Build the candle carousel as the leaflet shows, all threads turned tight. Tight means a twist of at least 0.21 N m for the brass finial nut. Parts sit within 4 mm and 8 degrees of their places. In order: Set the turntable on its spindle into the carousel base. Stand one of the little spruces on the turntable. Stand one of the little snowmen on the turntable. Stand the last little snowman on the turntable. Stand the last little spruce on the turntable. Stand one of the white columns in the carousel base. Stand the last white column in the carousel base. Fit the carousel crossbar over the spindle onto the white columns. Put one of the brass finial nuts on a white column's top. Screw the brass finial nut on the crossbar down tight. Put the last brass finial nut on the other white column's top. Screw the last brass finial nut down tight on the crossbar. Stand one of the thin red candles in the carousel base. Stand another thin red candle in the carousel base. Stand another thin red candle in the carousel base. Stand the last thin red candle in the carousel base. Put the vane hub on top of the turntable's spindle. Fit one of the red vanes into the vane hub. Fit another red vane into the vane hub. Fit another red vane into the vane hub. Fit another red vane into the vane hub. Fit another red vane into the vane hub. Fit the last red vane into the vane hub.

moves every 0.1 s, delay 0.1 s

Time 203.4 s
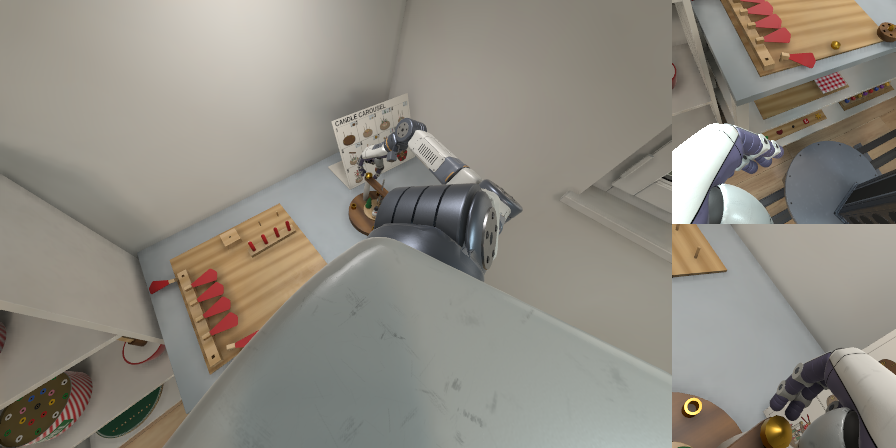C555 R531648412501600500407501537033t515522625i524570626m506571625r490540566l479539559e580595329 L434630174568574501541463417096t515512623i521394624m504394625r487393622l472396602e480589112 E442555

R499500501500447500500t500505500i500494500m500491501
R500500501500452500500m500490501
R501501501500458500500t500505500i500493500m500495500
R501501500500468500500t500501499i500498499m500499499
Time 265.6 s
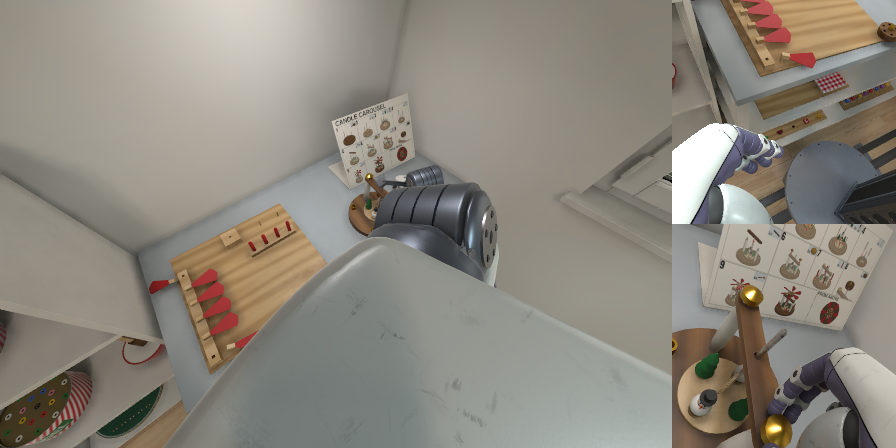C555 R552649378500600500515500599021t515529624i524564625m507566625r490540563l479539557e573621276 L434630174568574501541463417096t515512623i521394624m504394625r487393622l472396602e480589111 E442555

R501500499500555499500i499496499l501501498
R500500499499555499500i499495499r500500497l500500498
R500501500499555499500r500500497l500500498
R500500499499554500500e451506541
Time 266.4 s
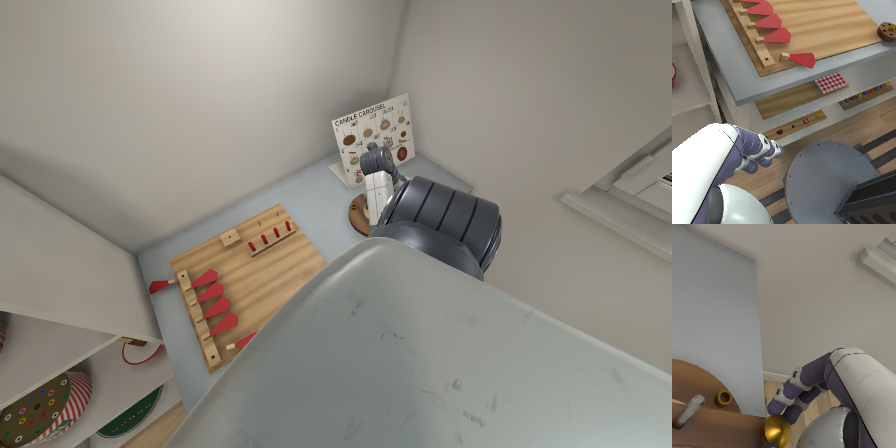C555 R552649378500600500599500517021t515529624i524565626m507566626r491541557l479541552e533634297 L434630174568574501541463417096t515512623i521394624m504394625r487393622l472396602e480589111 E442555

hold
Rt500505499i499496499m499497499l500500499
Rt500501500i500499500m500499500r501500500l500500501
Rt500499500i500501500m500501500
Rt500497500i500503500m501504500l500500501
Rt500496500i500504500m500504500
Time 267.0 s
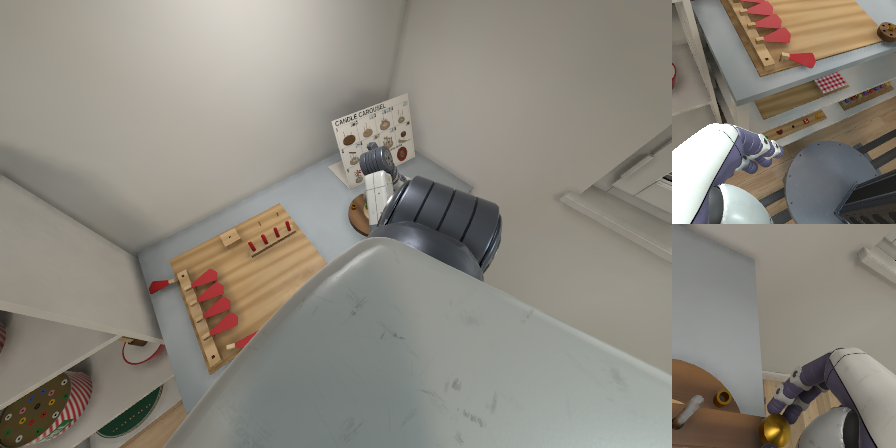C555 R552649378500600500599500517024t516528624i524566626m507567626r491542557l478541552e533634298 L434630174568574501541463417096t515512623i521394624m504394625r487393622l472396602e480589111 E442555

hold
Rt500499500
Ri499502500r499500503l500500502
R501500500500496500500t500499500i499501499m500499499r499499503l501497503
R501499500500480500500r499499507l501498504
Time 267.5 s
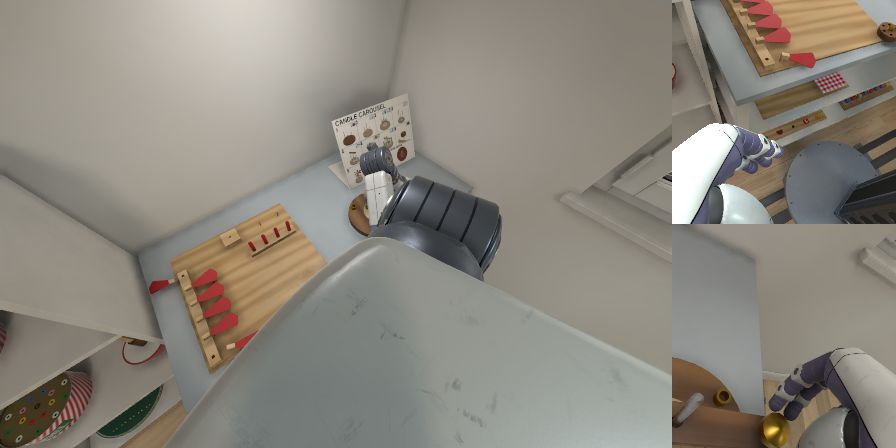C555 R552649378500600500598500518030t516525624i524570626m507571626r491541558l478541553e534634297 L434630174568574501541463417096t515512623i521394624m504394625r487393622l472396602e480589111 E442555

R501499499500464500500t499499500i500499499l500499502e532499473
R500499499500456500500l500500502
R500499499500454501500r500500502l500500502
R500500500500453501500r500500502l501499502e548486470
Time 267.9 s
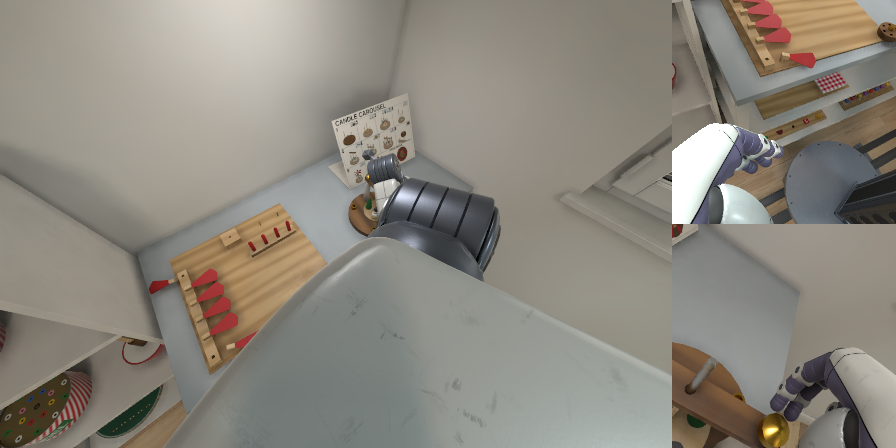C555 R552648378501600500583500555030t515524624i524570625m507570625r490540564l478539556e544634289 L434630174568574501541463417096t515512623i521394624m504394625r487393622l472396602e480589111 E442555

R501500500500454501500l501500502
R501500500501453500500
R501500500501458501500t500504500i500496500m500496500l500501501
R500500500501473501500l500500501
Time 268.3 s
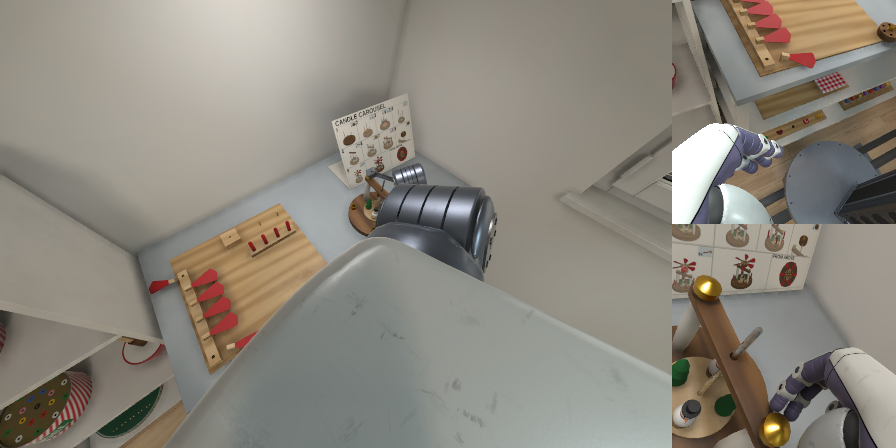C555 R552648378501600499532500595030t515524624i524570625m507570625r490540566l479539559e563627278 L434630174568574501541463417096t515512623i521394624m504394625r487393622l472396602e480589111 E442555

Rt500504500m500496500
Rt500504500i500501500m500501500
Ri500502500
Rt501505499i499497500m499496499
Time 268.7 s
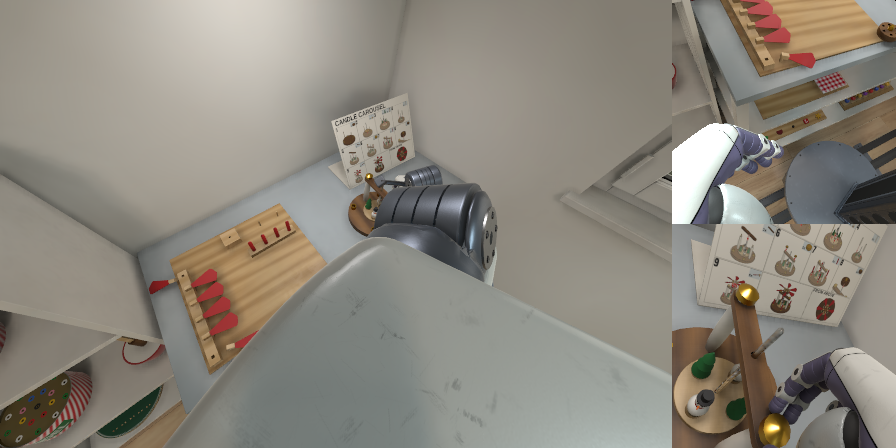C555 R552648378500600500509500600024t515528624i524567625m507567625r490540566l479539559e571622276 L434630174568574501541463417096t515512623i521394624m504394625r487393622l472396602e480589111 E442555

Rt502516495i499490498m499489497r500500497l500501498
Rt503526490i498485496m499484494l501500497
R500501500500502500500t504527489i498485495m499484493r500500497l501501497
R500501500500509500500t504529488i498485495m499484493r500500497l501501498
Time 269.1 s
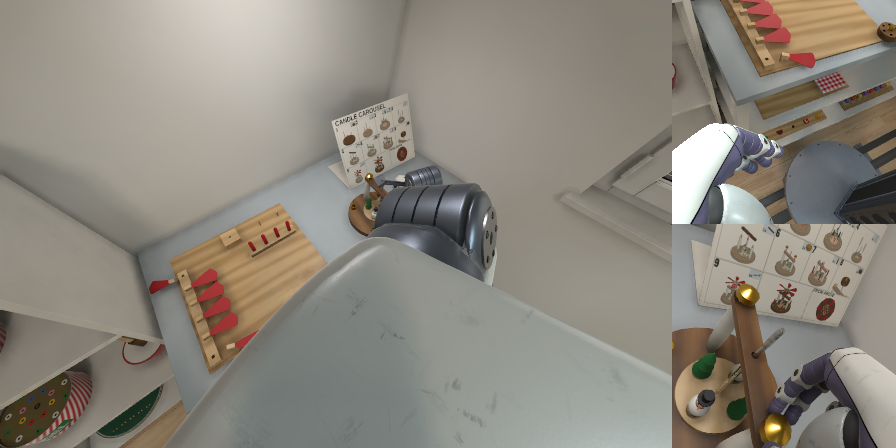C555 R552648378500600500509500600020t515530624i524566625m506566625r490540564l479539558e571622276 L434630174568574501541463417096t515512623i521394624m504394625r487393622l472396602e480589111 E442555

R500501500500516500500t502520493i499489497m500488496r500500497l501501498
R500501500499520500500i499490497m501489496l500500498
R500502500499521500500r500500497l500500498
R500502500500520500500t502521493i498489497m500488495l500500498
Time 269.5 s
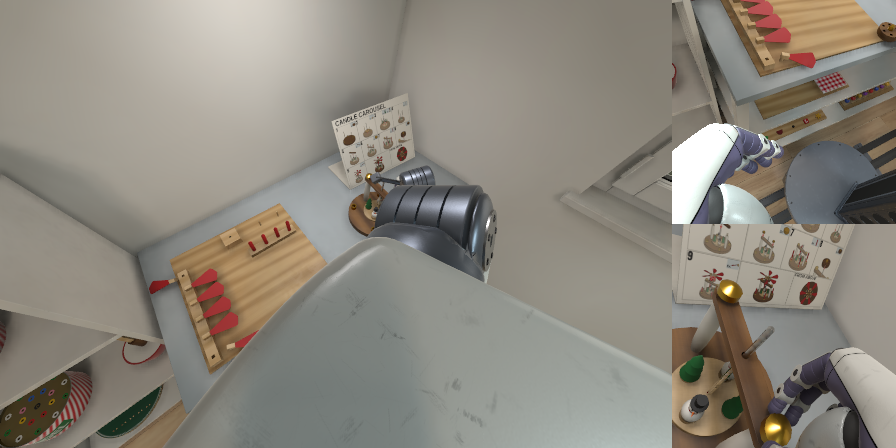C555 R552649378500600500527500596020t515531624i524565625m506565625r490540561l479540555e565626278 L434630174568574501541463417096t515512623i521394624m504394625r487393622l472396602e480589112 E442555

R500502500500520499500t503524491i498488496m499486494r500501497l500501498
R500502500499520500500t503527490i497486496m499485494l500501498e481508510
R500502500499521500500t503529489r500501498l500501498
R500501500500521500500m499484494r500501498
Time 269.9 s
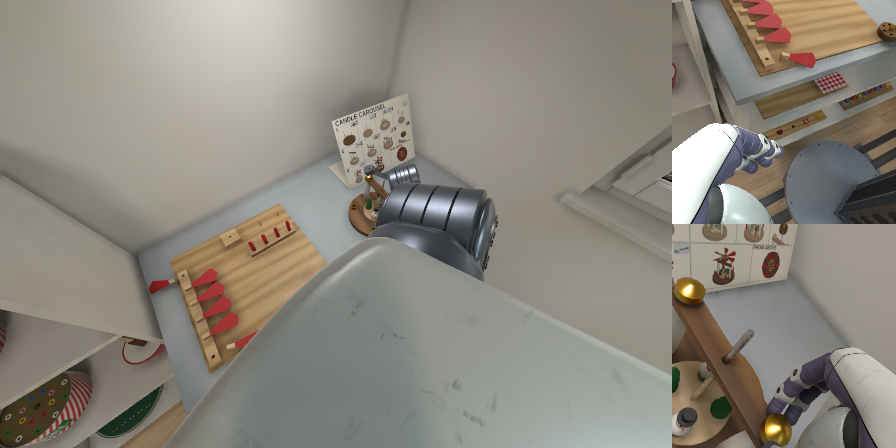C555 R552649378500600500553500585019t515531624i524565625m506565625r490541558l478541552e556630281 L434630174568574501541463417096t515512623i521394624m504394625r487393622l472396602e480589112 E442555

R500502499500521500500
R501502499499520500500
R501502500499520500500t503525490i498487496m500486494r499502499
R501502500499520500500t504528488i498485495m500484493
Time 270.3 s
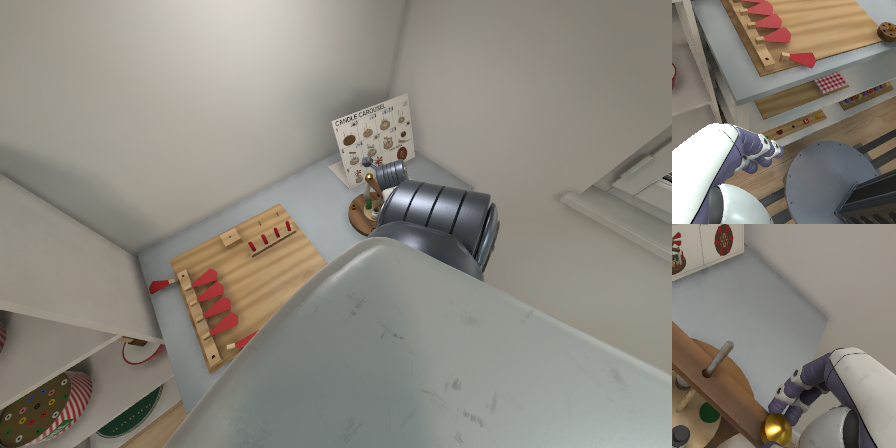C555 R552649378500600501576500566019t514531624i524565625m506565625r490542556l478541551e547633286 L434630174568574501541463417096t515512623i521394624m504394625r487393622l472396602e480589111 E442555

R501502499499520500500
R501502499499520500500m499485493e484502516
R500502500499521500500
R500501499499521500500
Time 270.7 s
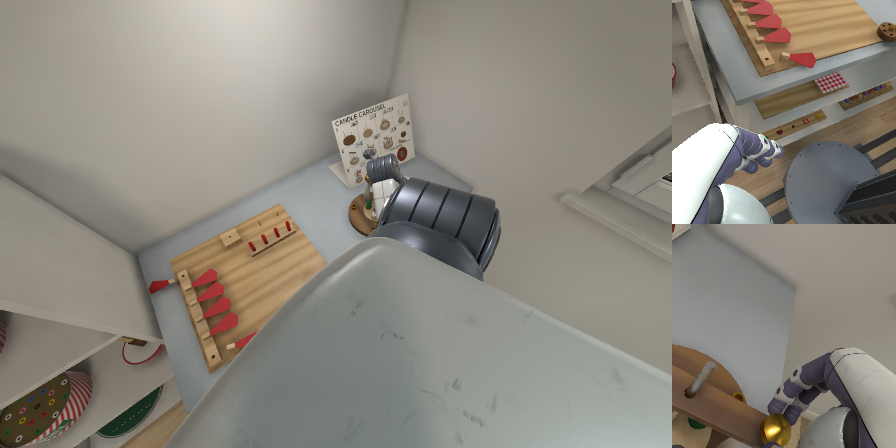C555 R552649378500600501591500542019t514530624i524565625m507565625r490543556l478541551e539634292 L434630174568574501541463417096t515512623i521394624m504394625r487393622l472396602e480589111 E442555

R501501499499519500500
R501501499500512500500
hold
hold
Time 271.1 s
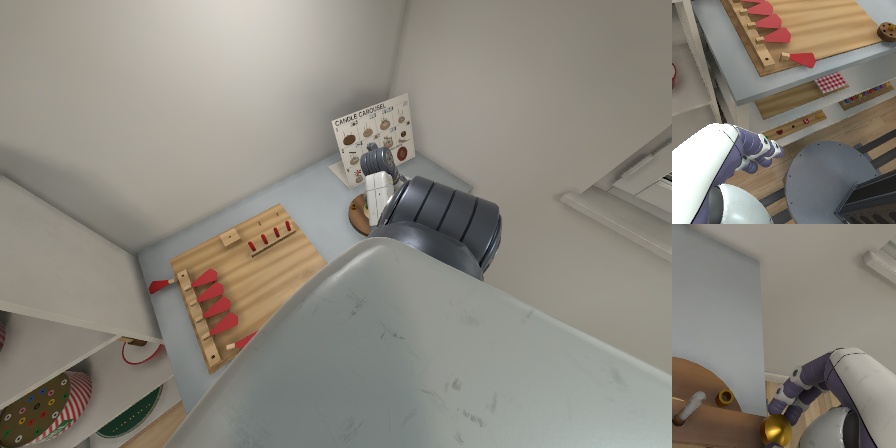C555 R552649378500600500598500518019t513530624i524564625m506565625r490543556l478541551e533634297 L434629174568574501541463417096t515512623i521394624m504394625r487393622l472396602e480589111 E442555

R501501499499500500500t505521493i498490497m499489496
Rt501506498i499497499m500497499
Rt500499500i500501500m500501500
Rt500497500i500504500m500503500
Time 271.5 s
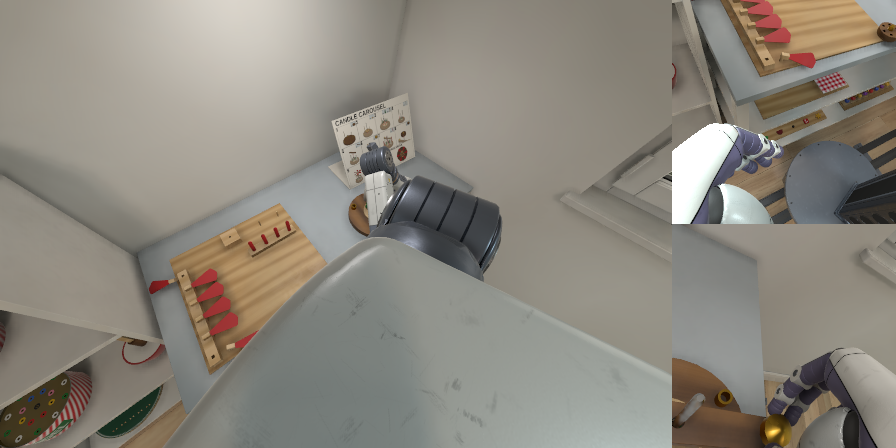C555 R552649378500600500598500518021t513529624i524565625m506566625r490543556l478541551e533634297 L434630174568574501541463417096t515512623i521394624m504394625r487393622l472396602e480589111 E442555

Rt500496500i500504500m500504500
hold
Ri500501500
Rt501498500r500498504l500500503
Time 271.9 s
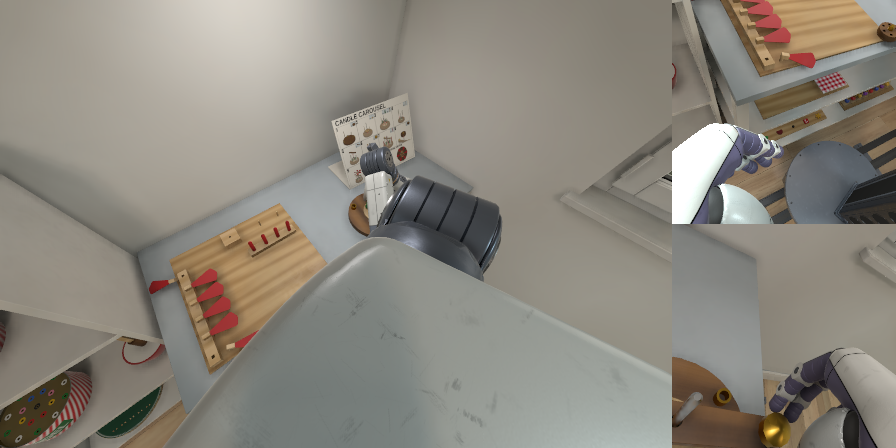C555 R552649378500600500598500517028t513526624i524569625m506569625r490543556l478541551e533634297 L434630174568574501541463417096t515512623i521394624m504394625r487393622l472396602e480589111 E442555

R500500500500496500500l500499503
R500498500500482500500t502499501r500498507l501498506e517500487
R500497500500468500500i499501500r500500504l501499503
R501497499500461500500r500500502l500500503
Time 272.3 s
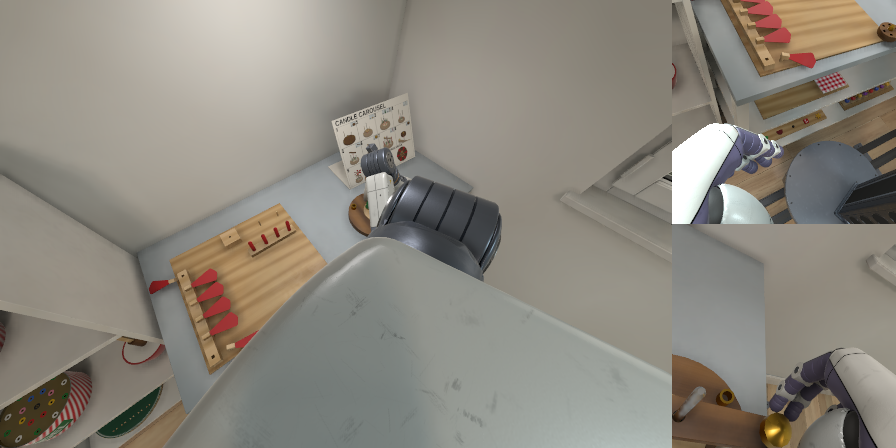C555 R552649378500600500594500533030t514524624i524569625m506570625r490541561l478540556e539634292 L434630174568574501541463417096t515512623i521394624m504394625r487393622l472396602e480589111 E442555

R501499499500459500500r500500502l500500502e540493470
R500501500500458501500
R500501500500462501500t500506500i500496500m500495500r500499504l501499502
R500500500501477501500
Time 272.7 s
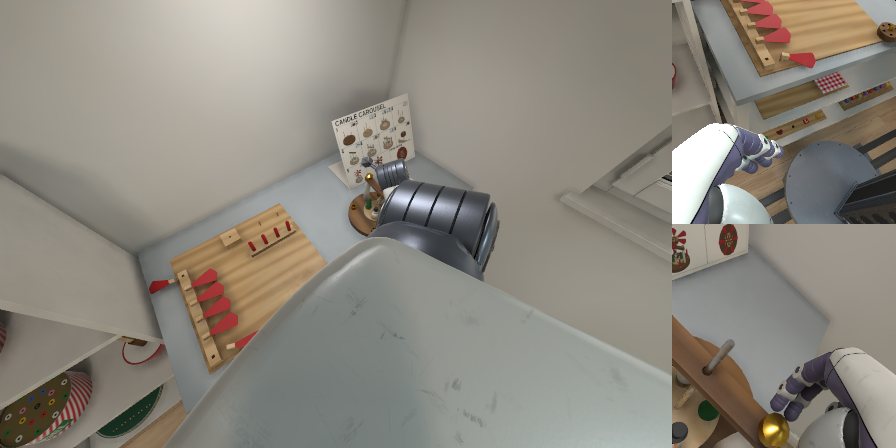C555 R552648378501600499566500575031t515524625i523570625m506570625r490541563l478540558e551632284 L434630174568574501541463417096t515512623i521394624m504394625r487393622l472396602e480589111 E442555

Rt500506500m500495500
Rt500502500i500501500m500499500
R499500500500500500500t501512497i500495499m500495498r500500499l500500499
Rt502523492i499489497m499489495r500500497l501500497
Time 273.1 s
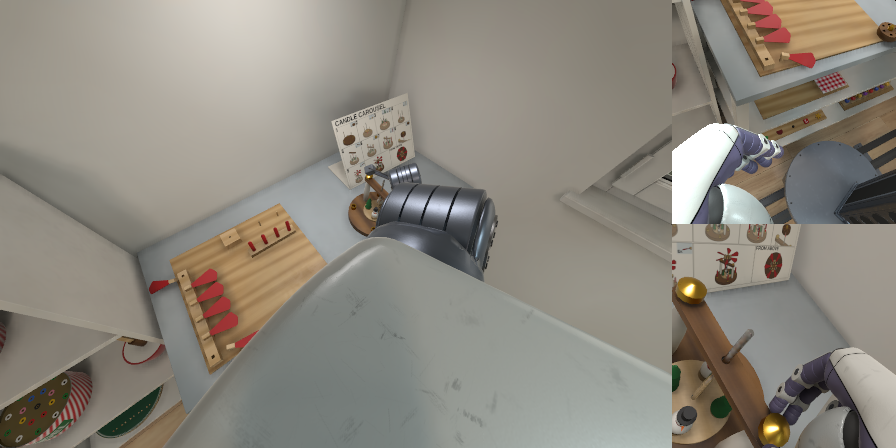C555 R552648378500600500549500587023t515528625i524568625m506566626r490540566l479539559e557630280 L434630174568574501541463417096t515512623i521394624m504394625r487393622l472396602e480589111 E442555

R500500500500502500500
R500501500500508500500i498489497m499488495r500500497
R500501501500514500500r500500497l501501497
R500501500500517500500t503522492
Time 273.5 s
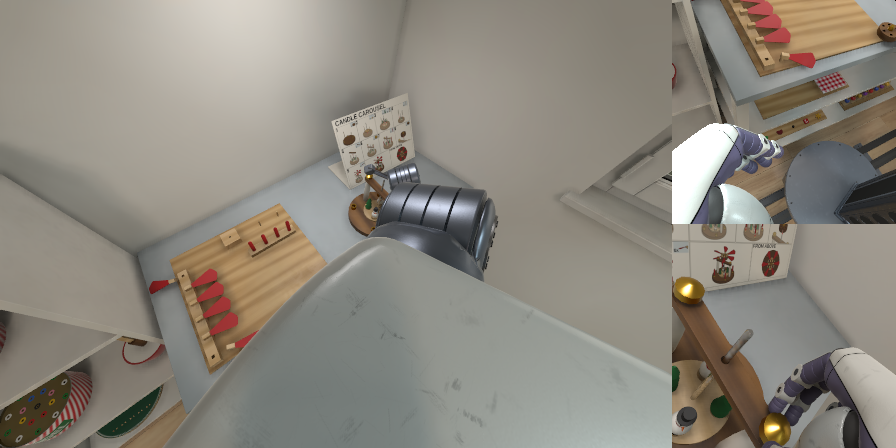C555 R552649378500600500553500585020t514531624i524566625m506565625r490540563l479539557e555631281 L434630174568574501541463417096t515512623i521394624m504394625r487393622l472396602e480589111 E442555

R500502500500518500500t505525491i498488497m500486495r500500497
R501502500500518500500t507528489i498487496m500485494r500501497l500500498e485504511
R501501500499518500500t508529488i498486496m500484494l500500498
R501501500499518499500r500501497
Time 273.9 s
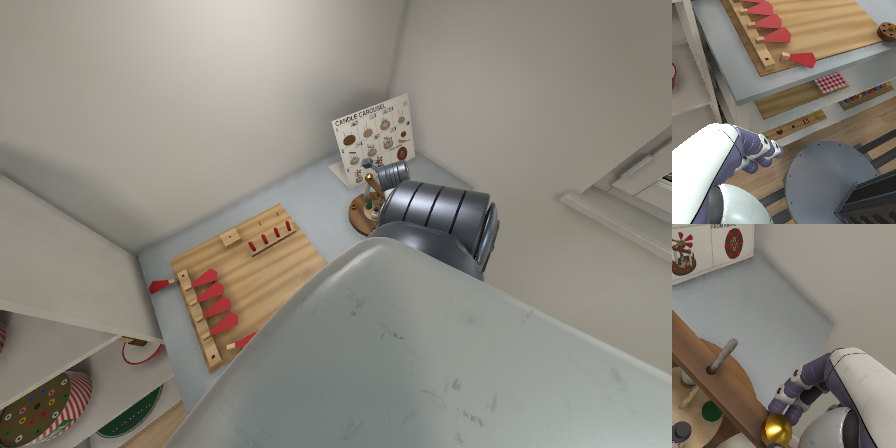C555 R552649378500600501572500570019t511531624i524565625m506566625r490540560l479540554e548633285 L434630174568574501541463417096t515512623i521394624m504394625r487393622l472396602e480589111 E442555

R501501500500518499500t509529488l500501498
R501501500500518500500m499484493r500501498
R501501499500518500500
R501501500499518500500
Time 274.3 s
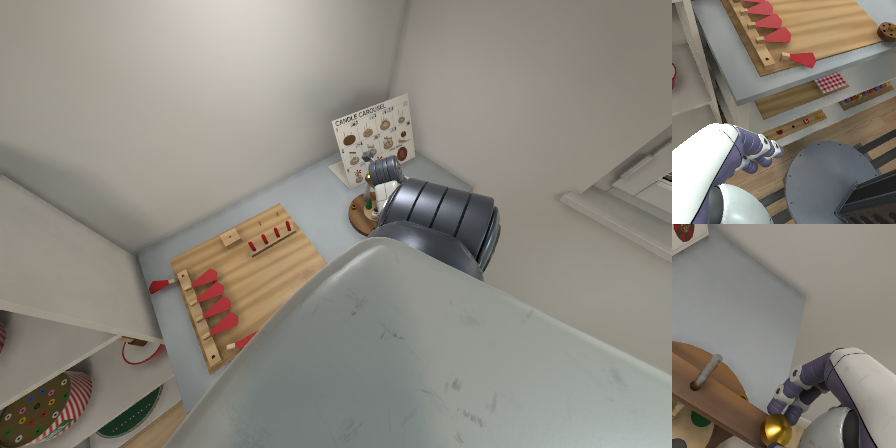C555 R552649378500600500587500550018t511531624i524565625m506565625r490541557l479541551e541634290 L434630174568573501541463417096t515512623i521394624m504394625r487393622l472396602e480589111 E442555

R501501500499518500500t511529488i497486495r499501499l500501500
R501501500500518500500
R501501499500517500500
R501501499500511500500
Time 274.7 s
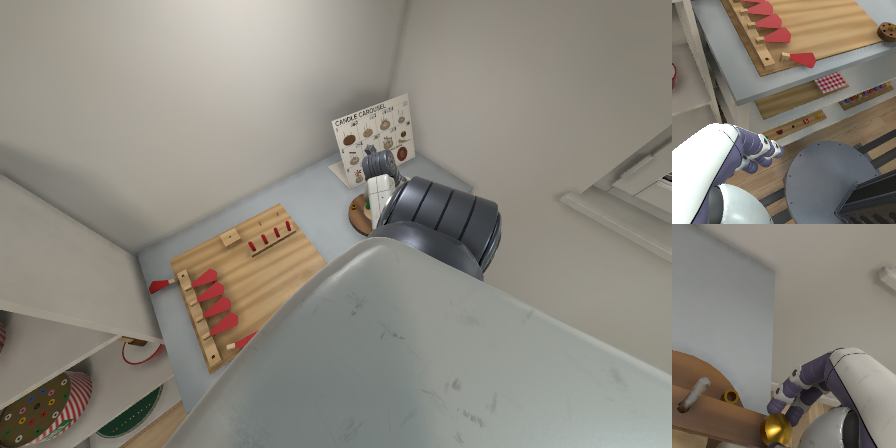C555 R552649378500600500596500527018t510532624i525564625m505565625r490542556l478542551e534635295 L434630174568574501541463417096t515512623i521394624m504394625r487393622l472396602e480589111 E442555

hold
Rt513529487r500501500
hold
Rt513528489m500485494
